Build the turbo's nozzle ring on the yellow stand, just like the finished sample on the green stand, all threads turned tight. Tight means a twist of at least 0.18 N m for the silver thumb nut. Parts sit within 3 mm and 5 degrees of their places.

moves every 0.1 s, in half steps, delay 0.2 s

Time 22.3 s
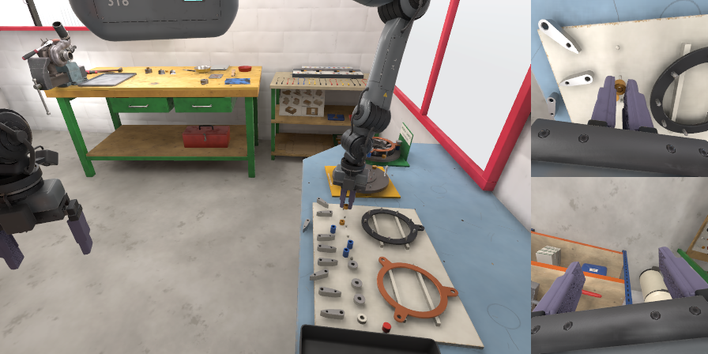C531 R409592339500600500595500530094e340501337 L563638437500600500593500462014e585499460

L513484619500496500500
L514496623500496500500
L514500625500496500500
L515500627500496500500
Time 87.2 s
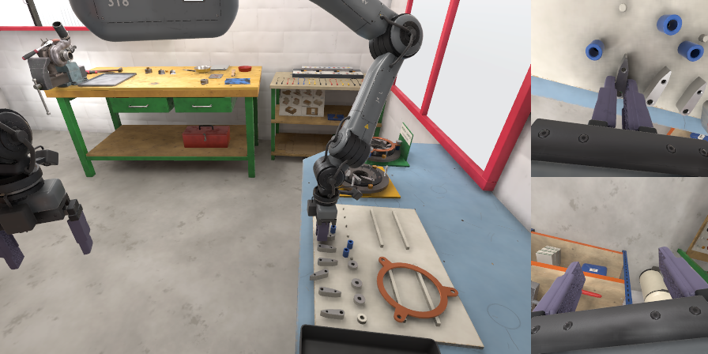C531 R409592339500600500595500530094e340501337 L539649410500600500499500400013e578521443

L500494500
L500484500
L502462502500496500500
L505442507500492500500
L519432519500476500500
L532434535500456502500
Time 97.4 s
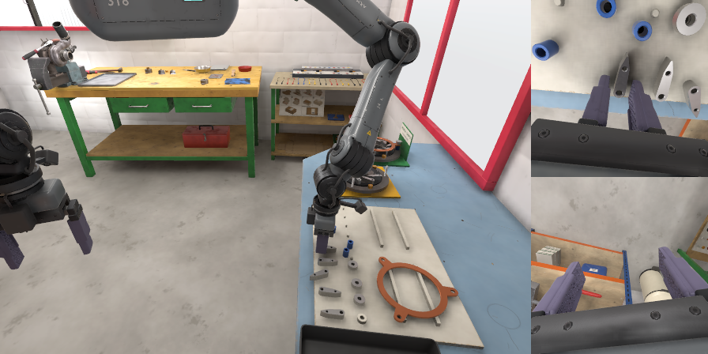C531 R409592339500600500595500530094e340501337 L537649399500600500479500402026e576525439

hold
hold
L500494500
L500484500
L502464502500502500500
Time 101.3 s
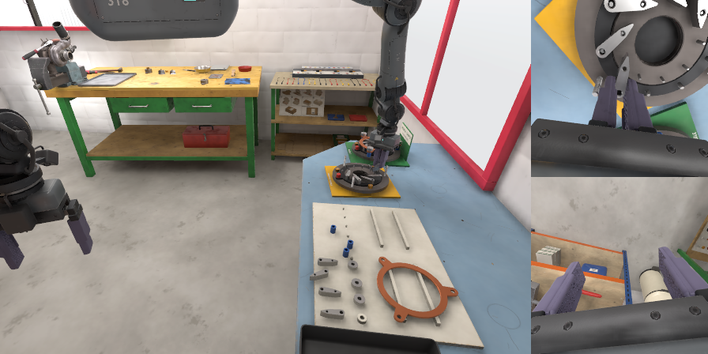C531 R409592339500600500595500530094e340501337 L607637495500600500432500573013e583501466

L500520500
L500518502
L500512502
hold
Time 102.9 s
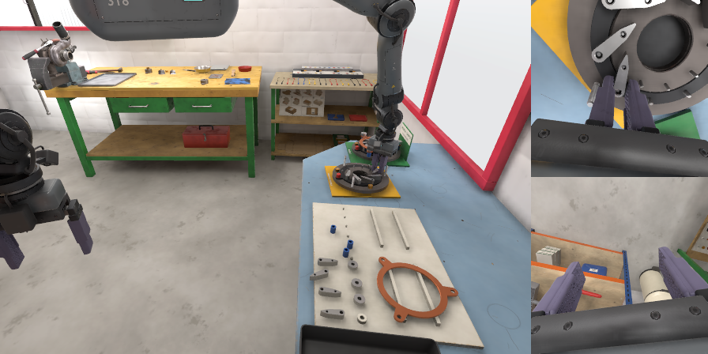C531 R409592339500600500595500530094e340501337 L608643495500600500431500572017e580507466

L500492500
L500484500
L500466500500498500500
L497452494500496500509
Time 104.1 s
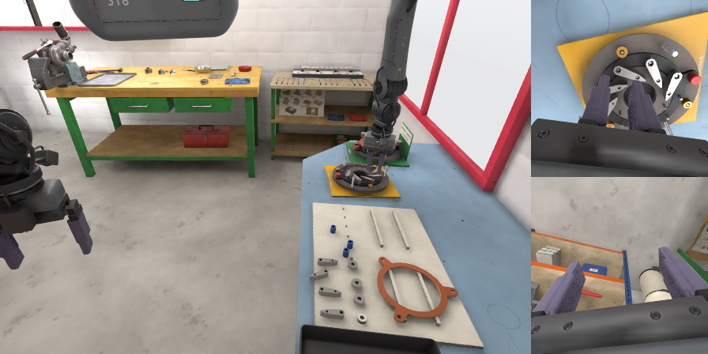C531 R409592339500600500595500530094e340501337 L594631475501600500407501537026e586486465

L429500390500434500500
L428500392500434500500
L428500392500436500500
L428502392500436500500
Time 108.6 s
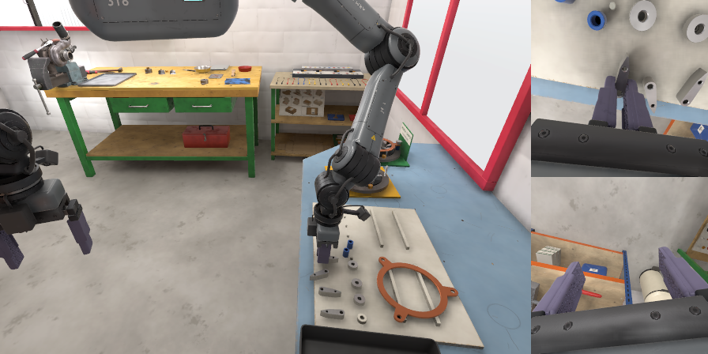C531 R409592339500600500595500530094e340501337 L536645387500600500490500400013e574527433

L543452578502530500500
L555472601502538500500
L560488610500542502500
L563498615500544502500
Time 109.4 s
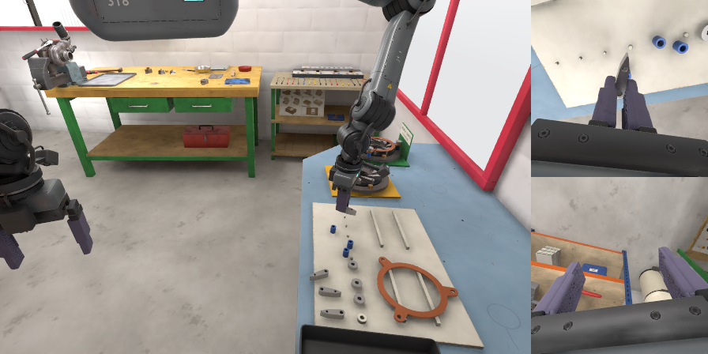C531 R409592339500600500595500530094e340501337 L556630423500600500446500416013e586498456

L563500613500546498500
L563500615500544498500
L563500615500544500500
L565498613500544500500
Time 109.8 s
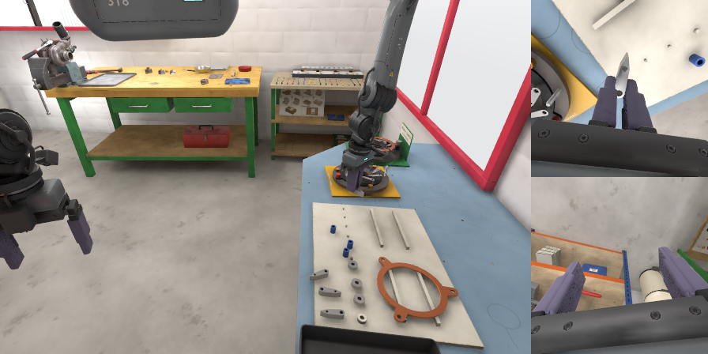C531 R409592339500600500595500530094e340501337 L570630448500600500420500440013e587487463

L563498613500544500500
L563500615500546500500
L563500613500544500500
L560500608500542500500
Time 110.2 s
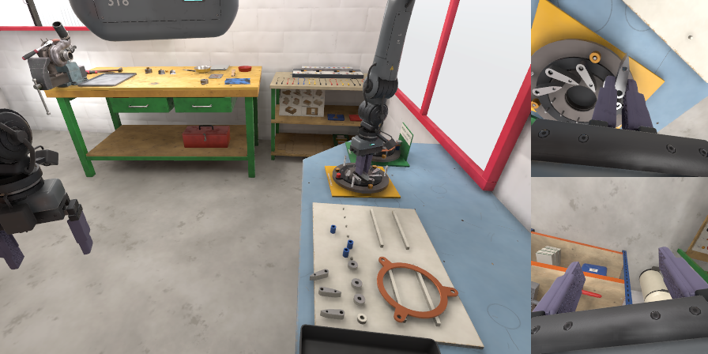C531 R409592339500600500595500530094e340501337 L586630477500600500403500474013e586486466

L552500593500536498500
L541504576500528498500
L529514552500520500500
L517522532500512500500
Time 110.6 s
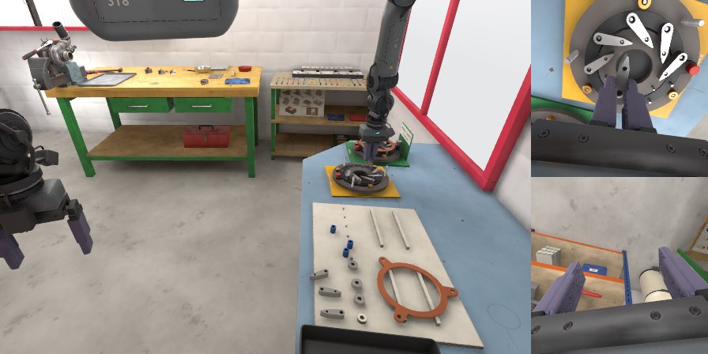C531 R409592339500600500595500530094e340501337 L598630497500600500400500501013e585491468

L508526513502506498500e491538497
L503526504
L502520498500500500500
L500510502
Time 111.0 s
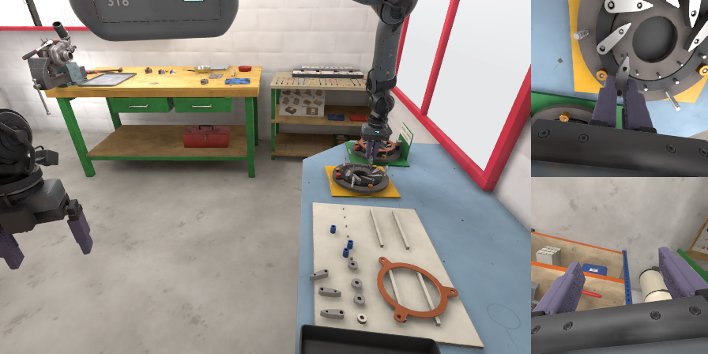C531 R409592339500600500595500530094e340501337 L602634505500600500401500512013e582500469

L500504502
hold
L500500500
hold
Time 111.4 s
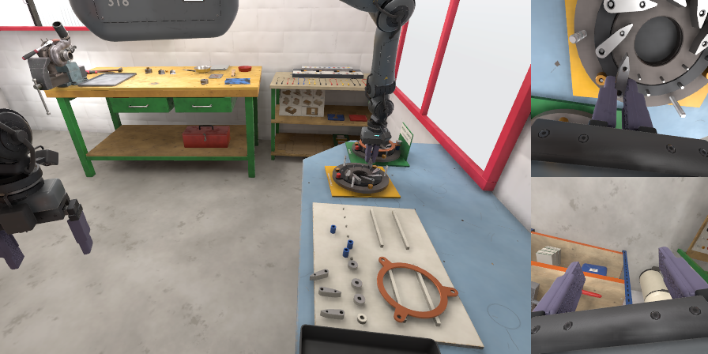C531 R409592339500600500595500530094e340501337 L602637505500600500401500512013e581504469

hold
L500502500500498500500
L500506500
L500514500500498500500
L500518500500496500500
L500520500
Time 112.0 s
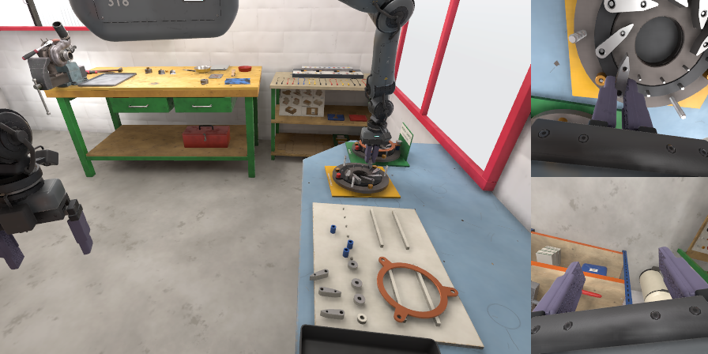C531 R409592339500600500595500530094e340501337 L602638505500600500401500511013e581505469

L500518500
L500512500
L500506500
hold
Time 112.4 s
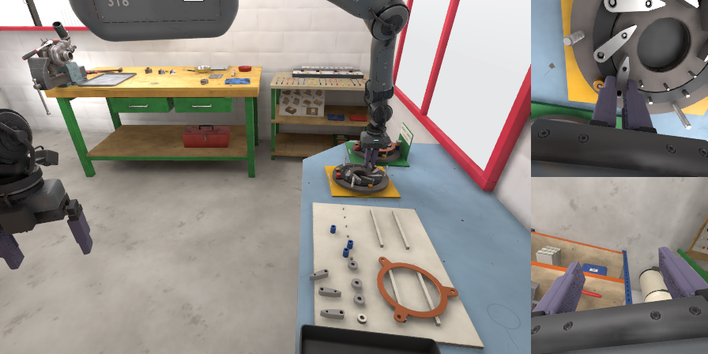C531 R409592339500600500595500530094e340501337 L602642505500600500400500509013e578509469

L500502500
hold
hold
L500502500500500500510
L500502500500500500504
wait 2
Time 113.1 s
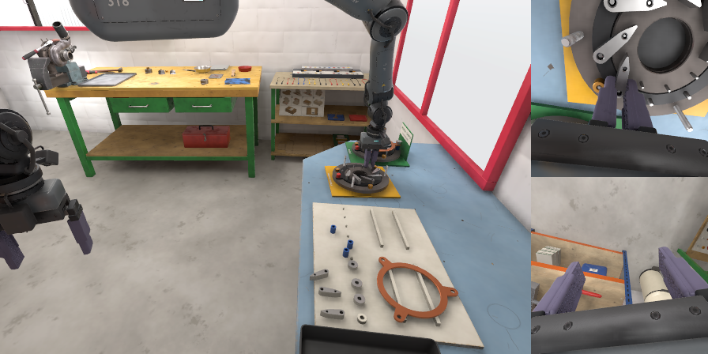C531 R409592339500600500595500530094e340501337 L602643505500600500400500509013e578510470

hold
hold
hold
L500492500
L500484500
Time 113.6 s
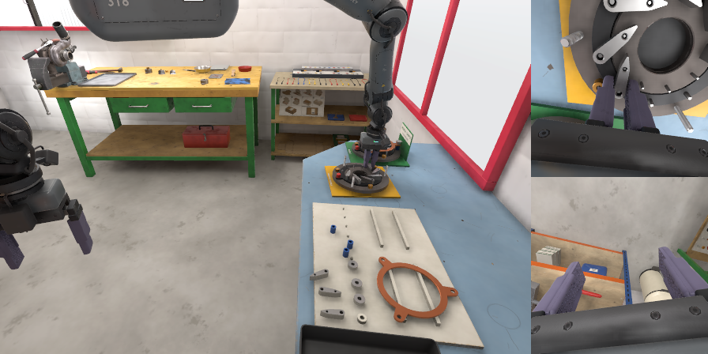C531 R409592339500600500595500530094e340501337 L602643505500600500400500509017e578510470

L502466498
L497452494500498500509
L491454479500490500500
L479466459500482500500
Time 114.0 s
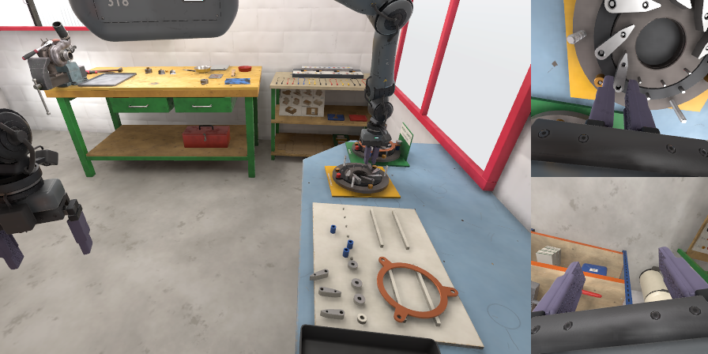C531 R409592339500600500595500530094e340501337 L602637505500600500400500509017e580506469

L462482427498470500500
L450494405500458500500
L444500392500452500500
L443500386500448500500
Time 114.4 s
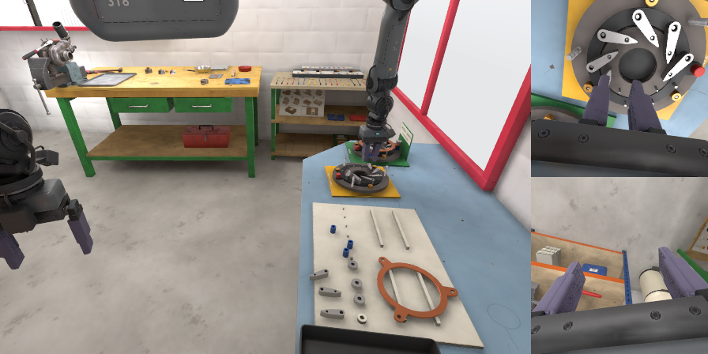C531 R409592339500600500595500530094e340501337 L596631493500600500400500491026e585492467

L441500384500448502500
L441502384500448502500
L441502386500448500500
L441500384500448500500
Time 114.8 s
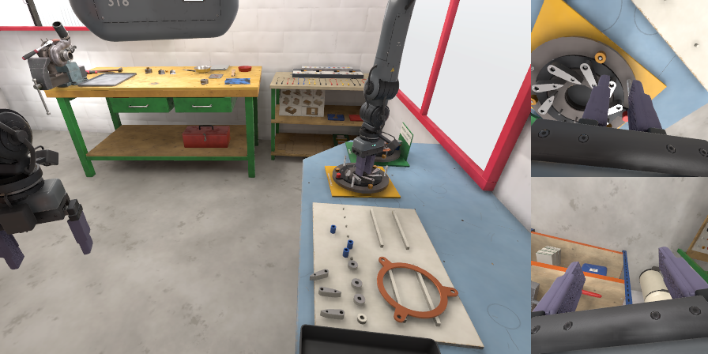C531 R409592339500600500595500530094e340501337 L583631468500600500412500453026e586486465

L441500384500448500500
L441500384500448500500
L441500386500448500500
L441502384500448500500
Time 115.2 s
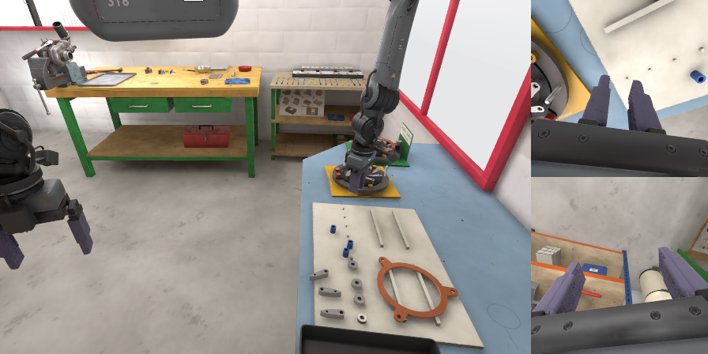C531 R409592339500600500595500530094e340501337 L570631442500600500437500422026e587489462

L441502384500448500500
L439500384500448502500
L441500386500448500500e490562439
L443502386500448500500
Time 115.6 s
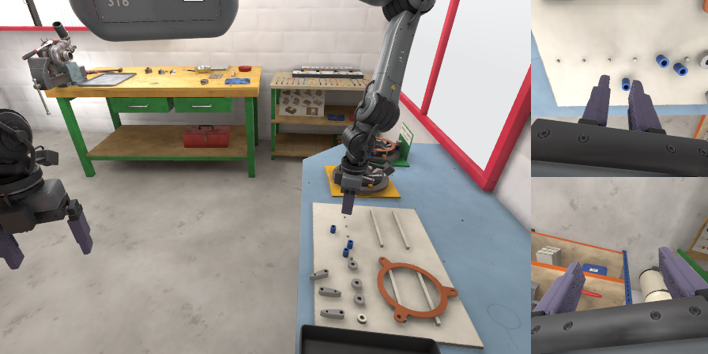C531 R409592339500600500595500530094e340501337 L556631416500600500472500404026e586500455

L443508386500450500500
L444516394500452500500
L451528409500458500500
L462538429500466500500
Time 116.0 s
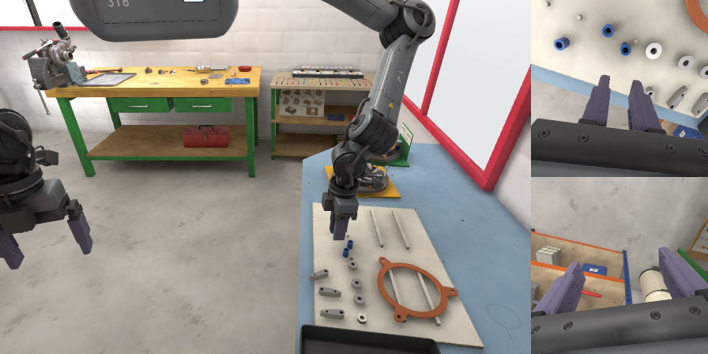C531 R409592339500600500595500530094e340501337 L543632391500600500510500401026e582515441

L476538453500478500500
L488532474500488500500
L494522489500494500500
L498514498
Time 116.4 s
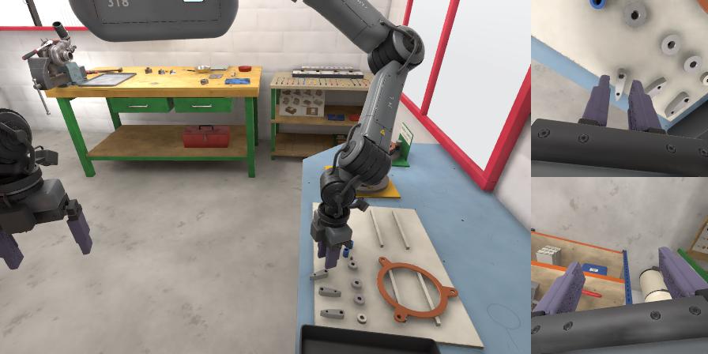C531 R409592339500600500595500530094e340501337 L536640377500600500532500405026e574527428

hold
hold
hold
L500504500
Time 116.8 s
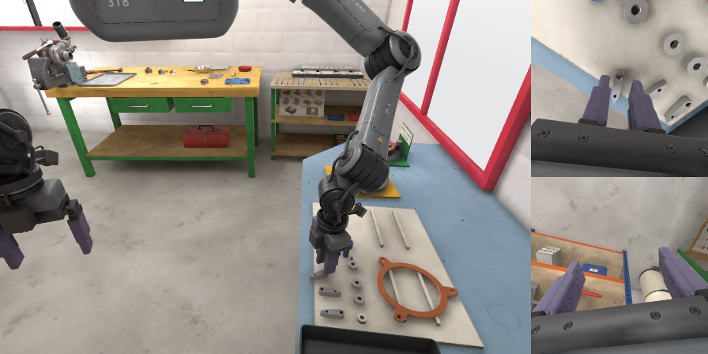C531 R409592339500600500595500530094e340501337 L536643376500600500533500406026e572529427

L500508502
L500514502
L500520502
L498524502
L498522500
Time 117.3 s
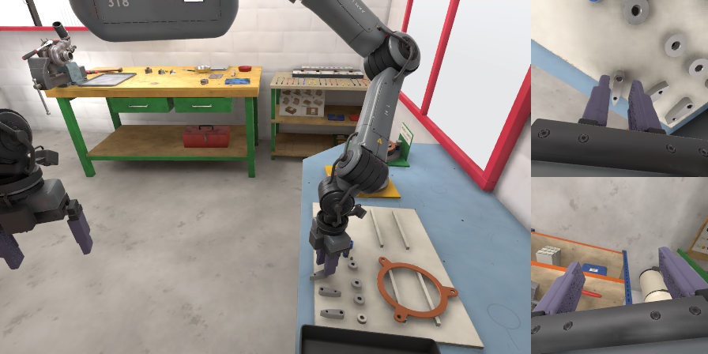C531 R409592339500600500595500530094e340501337 L536644377500600500533500406026e571530427

L500514500
hold
L502502500
L500500500500500500474
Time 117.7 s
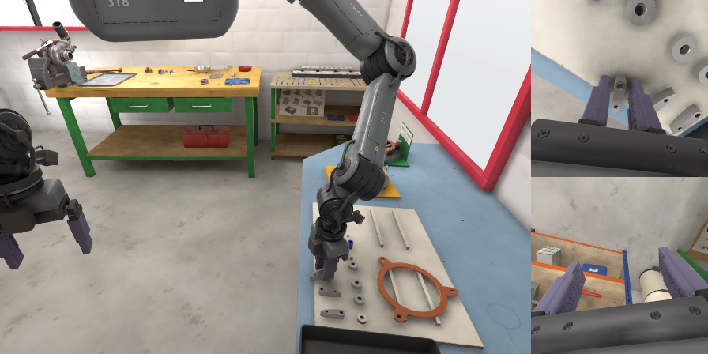C531 R409592339500600500595500530094e340501337 L535649377500600500533500406026e569532426

hold
hold
hold
hold
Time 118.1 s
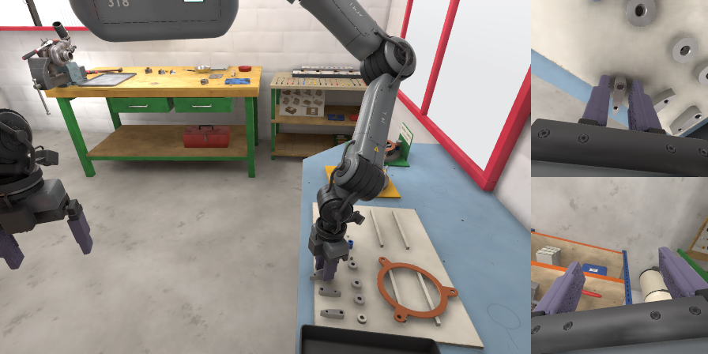C531 R409592339500600500595500530094e340501337 L536649377500600500533500406021e569532426

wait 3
L500494500
L500484500
L502466502
L505446507500498500500
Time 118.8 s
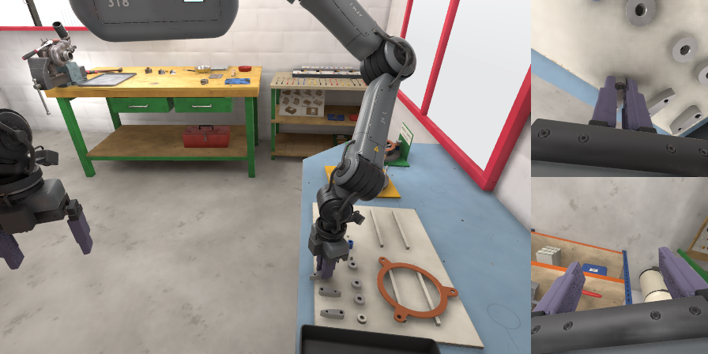C531 R409592339500600500595500530094e340501337 L535648377500600500533500406013e570532426

L512434526500490500500
L520434547500480500500
L531450578500470500500e541442562
L540470599500462500500
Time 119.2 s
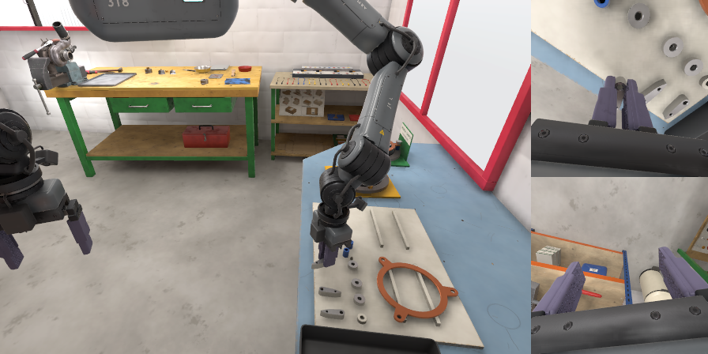C531 R409592339500600500595500530094e340501337 L537637379500600500536500407013e575526430

L547486612500458502500
L549496618500454502500
L549500618500454500500
L549500618500454500500
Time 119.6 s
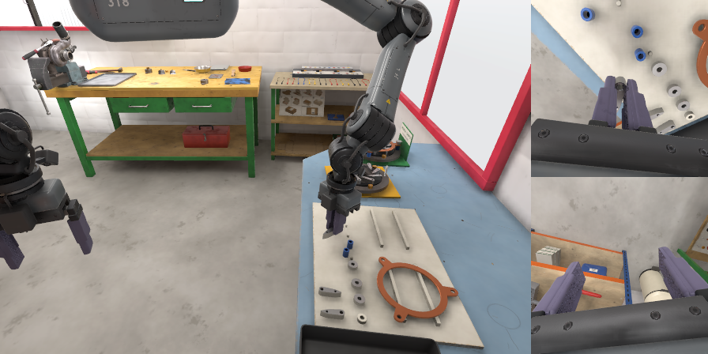C531 R409592339500600500595500530094e340501337 L545630400500600500560500420013e583513446

L549500618500454500500
L549500618500454500500
L549500618500454500500
L549500618500454500500
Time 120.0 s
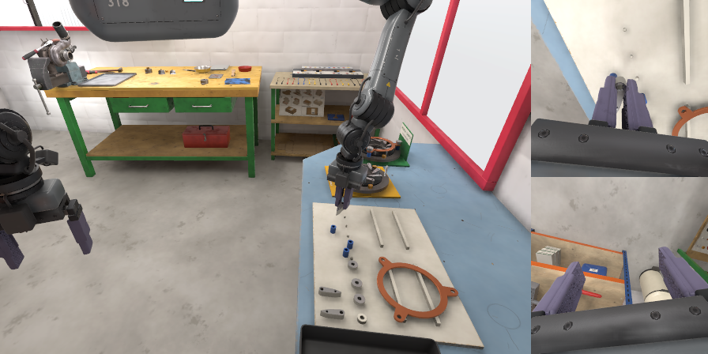C531 R409592339500600500595500530094e340501337 L556630426500600500585500447013e586497459

L549500618500454500500
L549500618500454500500
L549500618500454500500
L549498618500454500500
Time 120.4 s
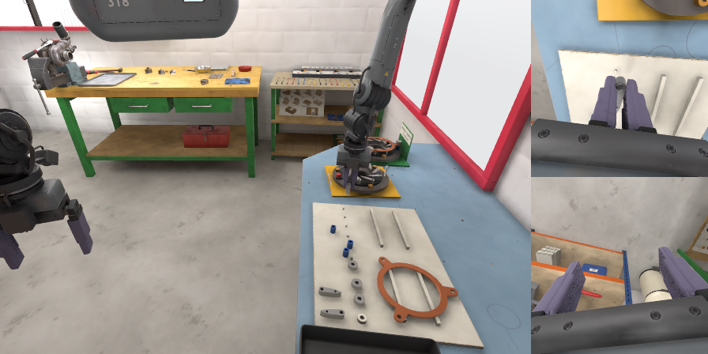C531 R409592339500600500595500530094e340501337 L567630452500600500598500480013e586487464

L549498616500454500500
L549500616500454498500
L547502614500456498500
L544500610500458500500
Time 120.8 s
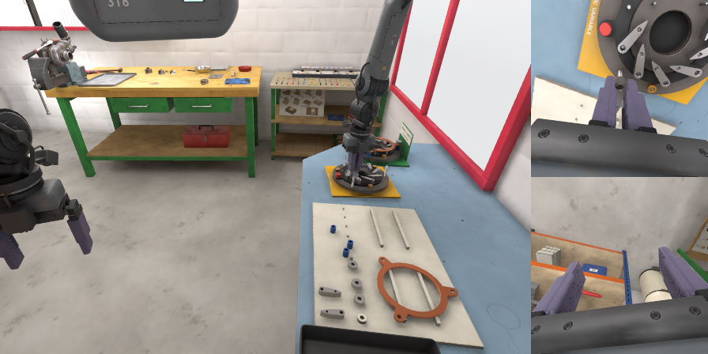C531 R409592339500600500595500530094e340501337 L579630478500600500599500516013e586485466

L537500593500464500500
L532504574500470500500
L520514549500480500500
L511522529502488498500
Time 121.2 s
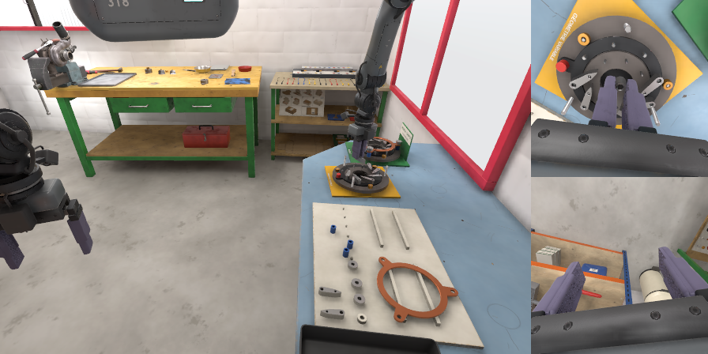C531 R409592339500600500595500530094e340501337 L588630502500600500589500546013e584492470

L504526513502494498500
L503526504
L502518500500500500500
L502510500
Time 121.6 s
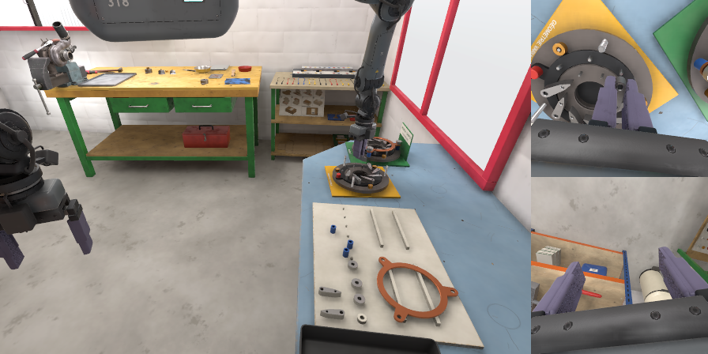C531 R409592339500600500595500530094e340501337 L591634509500600500583500555013e581499473

L500504500
L500502500
hold
hold
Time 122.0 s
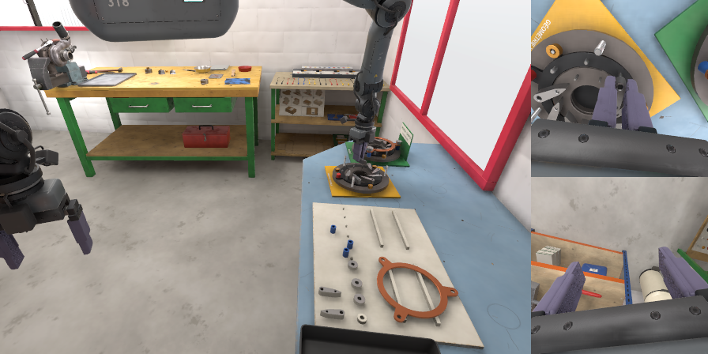C531 R409592339500600500595500530094e340501337 L592637509500600500583500555013e580502473

L500502500500502500500
L500506500
L500512500500502500500
L500518500500502500500
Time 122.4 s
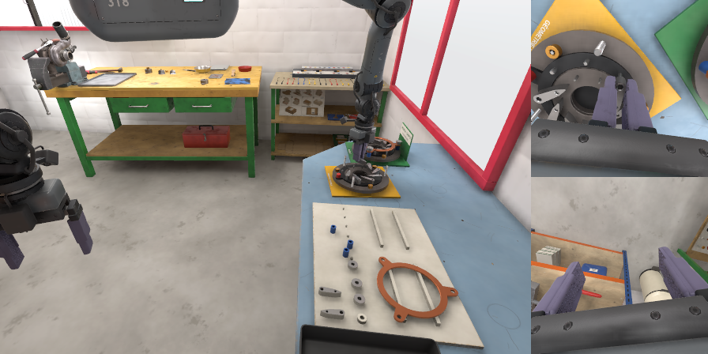C531 R409592339500600500595500530094e340501337 L592638509500600500584500554013e580502473

L500520500
L500518498
L502510500e497518494
L500506500e497510494
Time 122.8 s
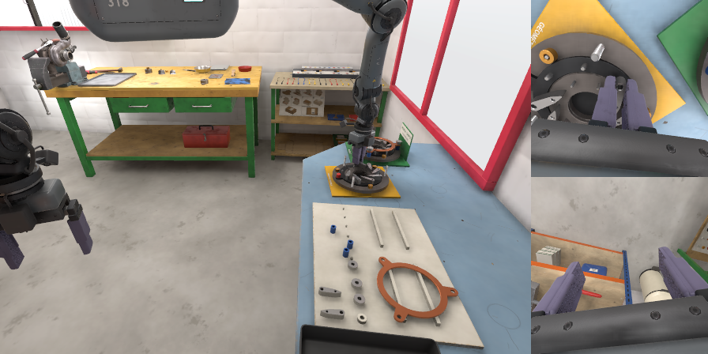C531 R409592339500600500595500530094e340501337 L592641509500600500584500554013e578505474

hold
hold
hold
hold
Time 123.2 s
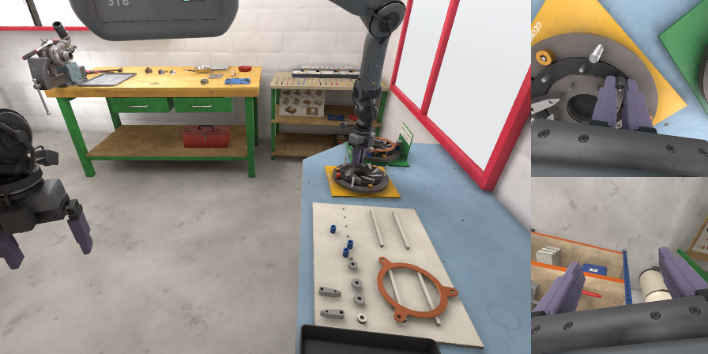C531 R409592339500600500595500530094e340501337 L592642509500600500584500554013e578507473

L500502500500500500510
L500502500500500500504
hold
hold
L500500500
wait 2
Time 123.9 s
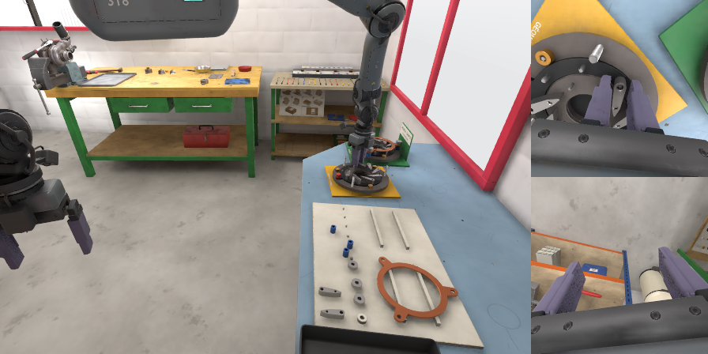C531 R409592339500600500595500530094e340501337 L592643509500600500584500554023e577508473

hold
L500494500
L500484500
L500466498500502500500
L497454494500504500509
